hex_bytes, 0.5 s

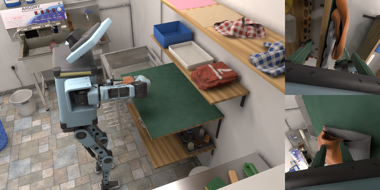R -114 1156 1555, -23 61 76, 19 79 -58, 36. L -241 1174 1556, 93 20 30, 19 -98 7, 108. Base. Camera 2092, -3 64 77, 100 5 0

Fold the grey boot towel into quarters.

7FD8697ED800800800DC580080080080080080005C800800800
